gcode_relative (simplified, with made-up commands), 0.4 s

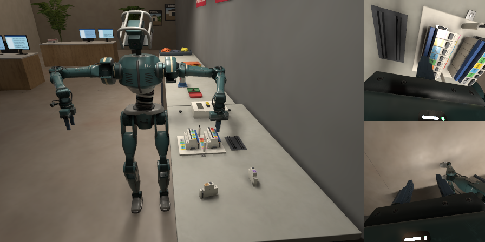R 330 -413 146, -1 -1 -100, -100 0 1, 58. L 379 486 102, 0 0 -100, 1 -100 0, 0. Base. Camera 1630 165 752, -90 7 -42, 8 100 0

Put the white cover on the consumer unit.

T2 G91 G1 X-0.2 Y-0.2 Z11.0
